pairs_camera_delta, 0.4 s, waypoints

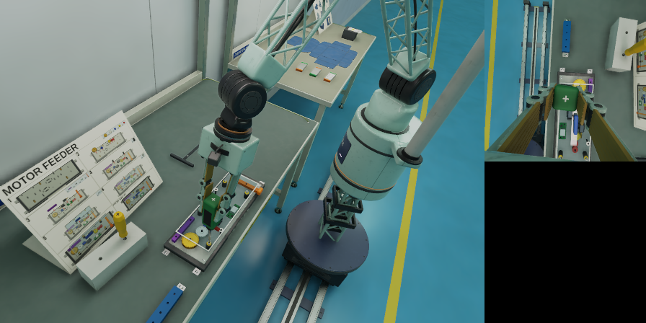R -83 129 834, -24 82 52, -82 -46 33, 41. Base. Camera 1705, 13 -72 -68

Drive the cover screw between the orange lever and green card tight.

position x=+2 y=-6 z=-6 grip=-11 | base forward=+0 left=+0 turn_left=+0.0
